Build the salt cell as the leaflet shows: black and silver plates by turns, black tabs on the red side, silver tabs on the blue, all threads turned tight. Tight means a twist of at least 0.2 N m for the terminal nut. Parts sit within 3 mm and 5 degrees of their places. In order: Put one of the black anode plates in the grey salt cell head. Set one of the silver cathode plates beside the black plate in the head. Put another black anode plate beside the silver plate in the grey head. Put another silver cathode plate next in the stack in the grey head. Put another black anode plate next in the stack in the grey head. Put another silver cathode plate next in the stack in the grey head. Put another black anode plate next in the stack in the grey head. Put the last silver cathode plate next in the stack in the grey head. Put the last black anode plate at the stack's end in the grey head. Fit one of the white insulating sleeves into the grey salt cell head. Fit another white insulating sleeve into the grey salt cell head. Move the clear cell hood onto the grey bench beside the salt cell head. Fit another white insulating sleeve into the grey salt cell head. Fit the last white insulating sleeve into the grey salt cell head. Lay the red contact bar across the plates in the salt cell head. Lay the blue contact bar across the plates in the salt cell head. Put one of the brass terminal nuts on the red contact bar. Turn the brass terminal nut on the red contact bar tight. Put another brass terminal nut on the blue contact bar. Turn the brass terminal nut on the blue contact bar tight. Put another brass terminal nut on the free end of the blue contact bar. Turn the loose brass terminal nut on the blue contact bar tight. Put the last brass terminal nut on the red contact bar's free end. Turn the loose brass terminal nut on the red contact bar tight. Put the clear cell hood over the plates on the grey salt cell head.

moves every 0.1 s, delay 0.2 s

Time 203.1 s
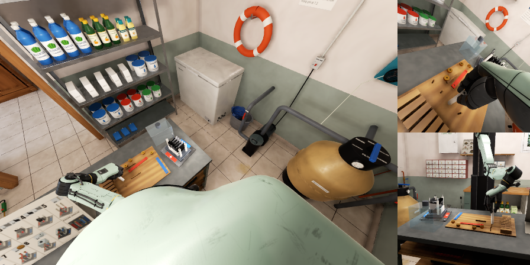C555 R368711310500600500555500584006t520544649i531569650m509569650r487549571e436653254

R512476510t500510497m499495498r500501498
R520482518500499499500r500501498
R527485526
R532485530500499500500r500501499
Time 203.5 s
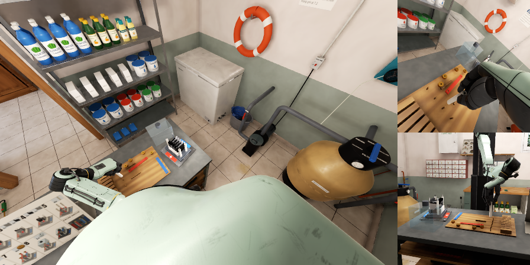C555 R373698315500600500554500584005t520544649i531569650m508569650r487551569e440655256

R535486531500499500500
R536485532500499499500
R536484533500498499500
R536484533
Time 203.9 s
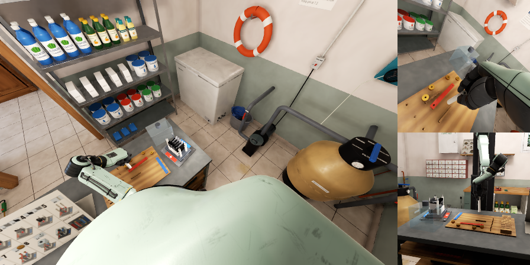C555 R388692328500600499552501585005t520545649i531569650m508569650r487552568e448658259

R536485533501499500500
R536485534501499500500
R536485534501499499500
R536484533501499499500
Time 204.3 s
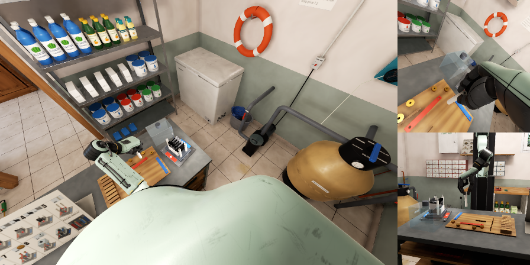C555 R404685343499600499550501587005t520545649i531569650m508569650r487552568e455659264

R536484533501499500500
R536484533500499500500
R536484533500498499500
R537484533
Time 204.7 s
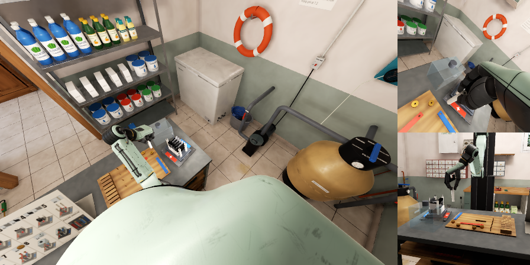C555 R420678358500600499548501588005t520545649i531569650m508569650r487552568e459659271

R536485532501499500500t499509497
R535484532501499500500
R534485531501499500500
R532488529501499500500
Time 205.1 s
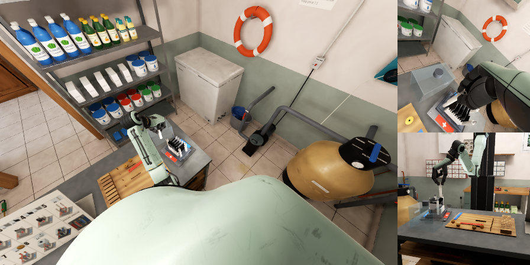C555 R436671373500600499546501589005t519545649i531569650m508569650r487552568e464656280

R526498523
R517514515
R508518507
R502510502
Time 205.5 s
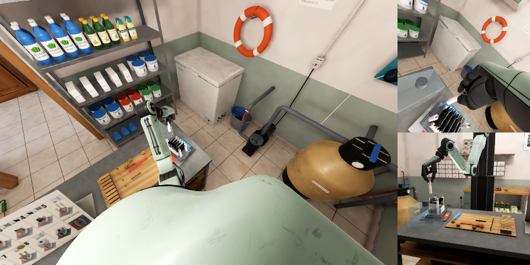C555 R447669383500600500545501589005t519545649i531569650m508569650r487552568e467654285

hold
hold
hold
R501504499
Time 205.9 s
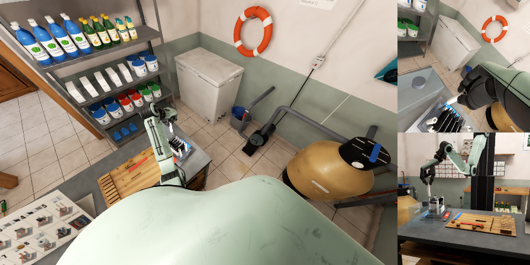C555 R449673384500600500545500589005t519545649i531569650m508569650r487552568e468655284

R502507498
R502508498
R501508499
R500508499
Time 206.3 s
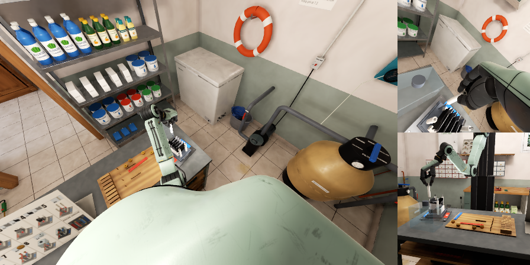C555 R449676383500600500545500589005t519545649i531569650m508569650r487552568e469656283

R500507500
R500504500
hold
hold
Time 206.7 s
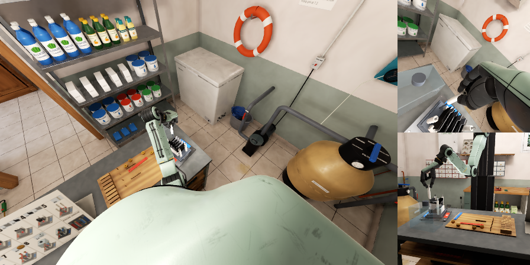C555 R449678383500600500545500589005t519545649i531569650m508569650r487552568e470657282

R499510499
R497521498
R497527498
R497529499
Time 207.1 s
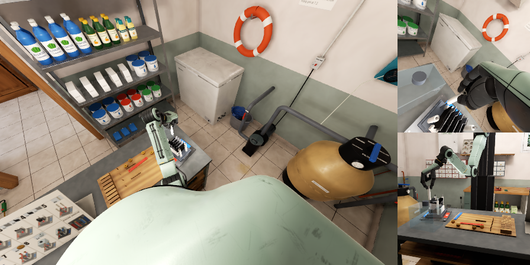C555 R449683383500600500545500589005t519545649i531569650m508569650r487552568e470658280

R498530499500499500500
R500530499
R500527499
R500524499
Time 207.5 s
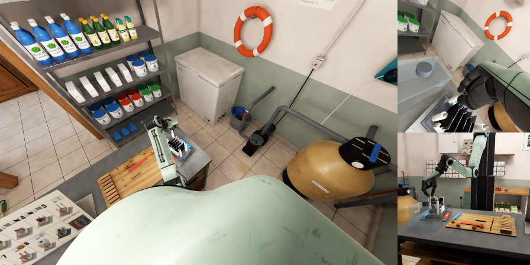C555 R448695382500600500545500589005t519545649i531569650m508569650r487552568e471659277

R500519499
R500515499t499506498i500497499m500496498
R500508500t500502500i500499500m500499500
Rt500499500i500501500m500501500
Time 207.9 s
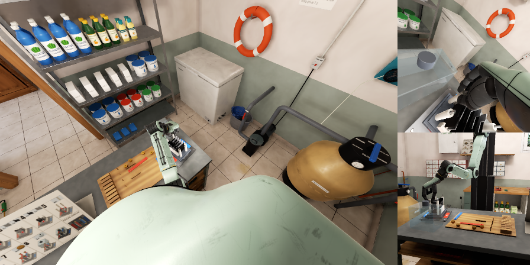C555 R448705382500600500545500590005t519545649i531569650m508569650r487552568e472660275

hold
R500500499t500499500i500501500m500501500
Ri500501500m500501500
Rt500497500i500503500m500503500
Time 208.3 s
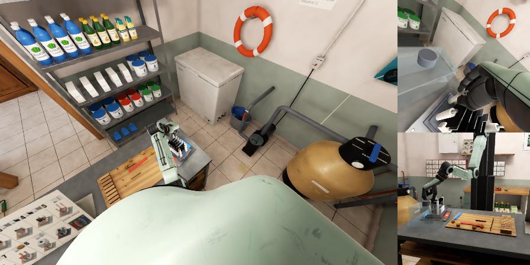C555 R448706383500600500545500589008t519543649i531571650m508570651r487552568e472660275

Rt500494499i499507499m500506499r500499503
Ri499507500m500506499r500499506
Rt500496500i500503500m500503500r500499506
Ri500499500r500499507
Rm500499500r500499506
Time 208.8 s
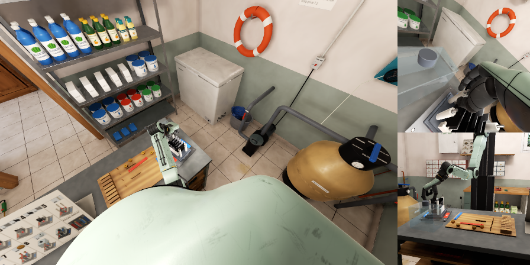C555 R448706382500600500545500589020t519538648i530578650m508576650r487550572e472660275

Ri500498500r500498505
hold
hold
R499490500
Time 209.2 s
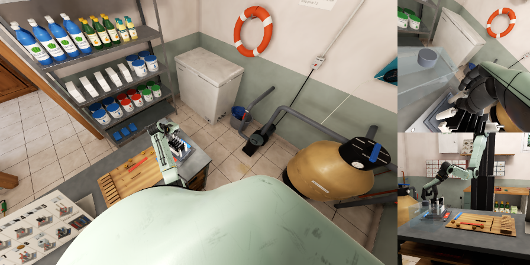C555 R448706382500600500545500589020t519537649i530575650m508576650r487549579e472660275

R500479500
R500474500
R500475500
R500484500
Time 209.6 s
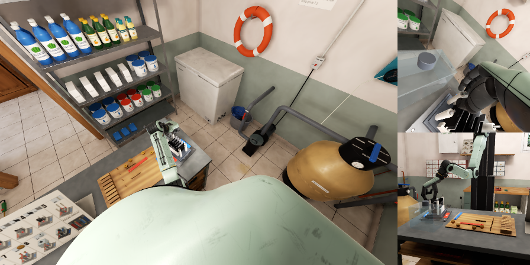C555 R448700382500600500545500589020t519537649i530575650m508576650r487548579e472660276

hold
hold
hold
hold
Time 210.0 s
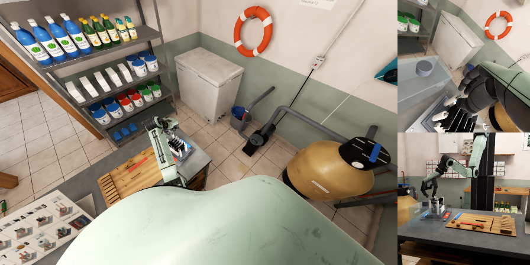C555 R448694382500600500545500589020t519537649i530575650m508576650r487548579e471660277

Rt500495501i500508502m500496497
Rt500480503i498524504m499482483
Rt500463501i496538501m499478463
Rt500458498i493539497m499482450
Rt501468496i494527495m501494459
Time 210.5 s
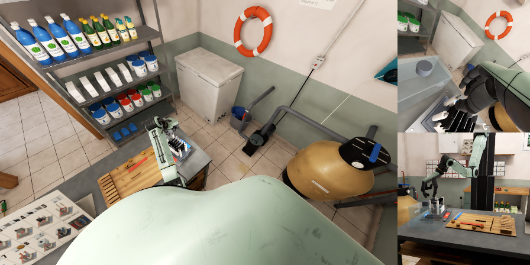C555 R448695382500600500545500589041t519519652i529598654m507558632r487548579e471659277

Ri493514496
Rm501501492
hold
Ri499500500
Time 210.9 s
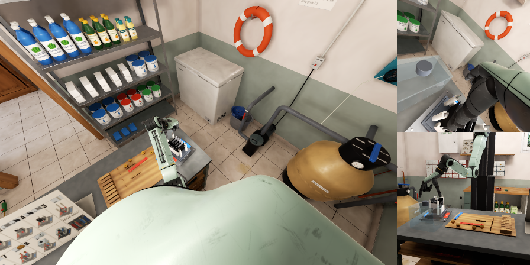C555 R448695382500600500545500589082t520487648i521625648m508553591r487548579e471659277

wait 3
R499484500500495500500t500508502i500491502
R497467498500489500500t500511501i500488501
R491461494500486500500t500514501i500486501
R483466488500485500500t500511500i500489500
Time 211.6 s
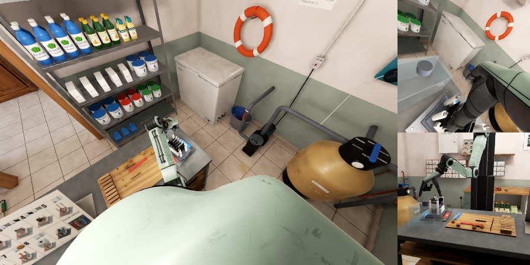C555 R448690382500600500540500592077t520490648i520620650m508553590r487548579e472659277

R472484481500483500500t500510500i500490500
R463505475499482500500t500510499i500489496
R461519473499483500500t500510495i500489490
R463526474500483500500t500511488i501490485
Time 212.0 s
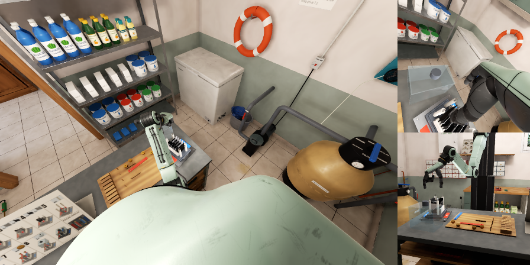C555 R438679376500600501516499599054t520505649i520605650m508553590r487548579e470661274

R465529475500482500500t501511483i502491485
R465529475499482501500t501506487i502491490
R465529476499482501500t502506491i502491496
R464530475500482501500t501506496i501497499
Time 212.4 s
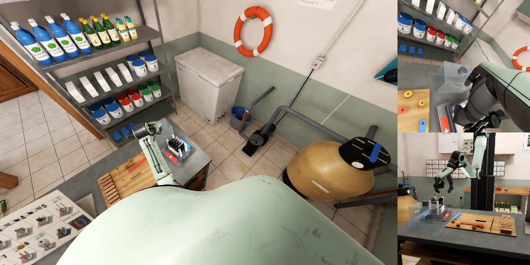C555 R422690364501600500489500599032t521520635i521590633m508553590r487548579e471664265

R464530475500483501500i501497500
R465529475500483501500t500507499i500497500
R465529476500482501500t499497502i500498499m500500499
R466529476500483501500t500501499i500494498m500500496r500501497
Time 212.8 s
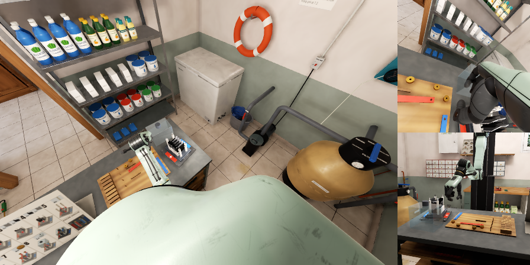C555 R408702355501600500465500594024t522526629i523584631m508553590r487548579e471665260

R469527477499484501500t500501500i500499500m500500499r500500501
R472526480499485501500t501501499m500500501r500500501
R479527486500487501500t501503499i500499500m500500501r500500501
R488526492500490501500t500503499i500501500m500500501r500500501
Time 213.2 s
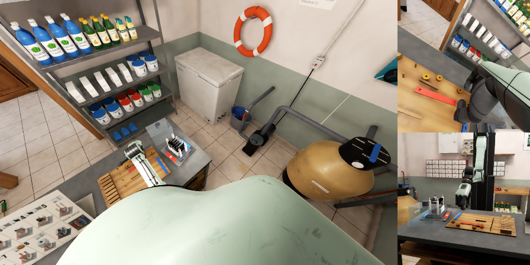C555 R392715343501600500440501580019t522528629i523580630m508553588r487548579e469665258

R495517496500494502500t500503500
hold
hold
hold
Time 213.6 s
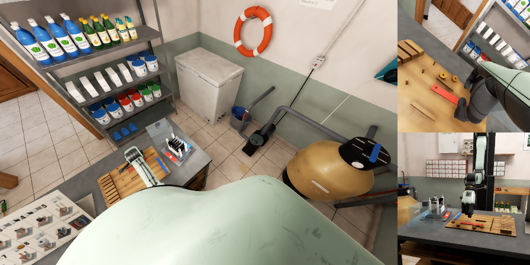C555 R387724340500600500430500571017t522531628i523581630m508553589r487548580e469665258

R500510500
R499519500500499500500
R499520500
R500518501
